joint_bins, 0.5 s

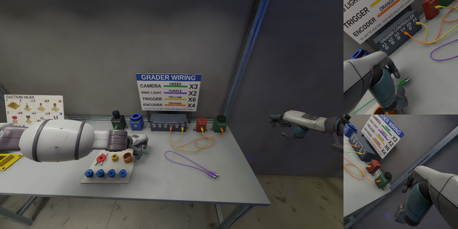R joints 105 97 -92 117 85 -25 -10, 628 -502 1102, 41 -1 -91, 81 47 36, 16, tips 24 32 133, 26 84 135, 9 54 93. L joints 111 59 -118 124 35 -50 76, 621 199 904, 1 -1 -100, -98 22 -2, 17, tips 24 -32 133, 25 -84 135, 8 -54 93. Torso joints 505. Base. Camera 187 4 1492, 82 3 -57, 4 -100 0

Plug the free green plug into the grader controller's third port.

128 128 128 128 128 128 128 35 128 128 128 128 128 128 128 128 128 130 125 125 126 128 129 130 35 128 128 128 128 128 128 128 128 128 128 128 128 128
